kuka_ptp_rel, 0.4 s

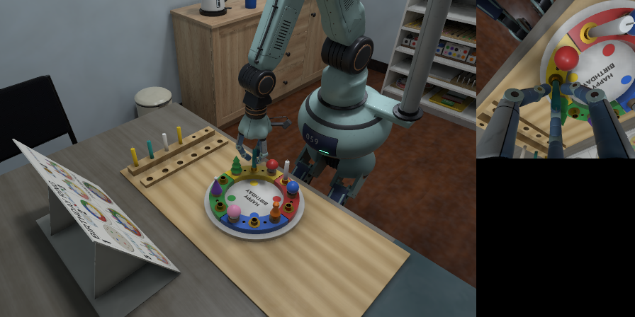R joints 5 17 130 3 24 -25, 338 -34 96, 0 0 -100, 96 29 0, 18, tips 0 -17 146, 16 9 146, -14 8 146. Torso joints 236. Base. Camera 934 518 744, -54 -56 -63, -72 69 0

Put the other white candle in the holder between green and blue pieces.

PTP_REL {A1 0.27, A2 -3.55, A3 -0.44, A4 -0.25, A5 3.97, A6 0.03}
GRIP(22.6)
SET_thumb({thumb_x 0.0, thumb_y -1.0, thumb_z 1.0})
SET_index({index_x 0.9, index_y 1.1, index_z 0.0})
SET_middle({middle_x -0.9, middle_y 0.5, middle_z -0.3})
